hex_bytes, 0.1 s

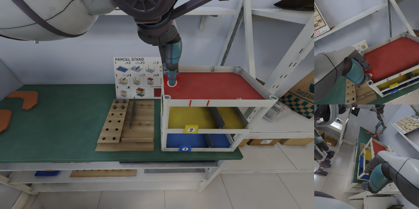R 523 191 196, 0 100 0, -95 0 33, 33, tips 21 31 153, 29 85 155, 6 85 154. L 43 182 327, 17 98 3, 2 2 -100, 4, tips 21 -44 153, 34 -67 154, 9 -69 154. Base. Head -1 42. Camera 593, 0 67 74, 100 0 0

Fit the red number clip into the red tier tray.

800800800800800800B828008008008008008008008008008ED843841815801803FFF800800800800800800800800800800800800800800
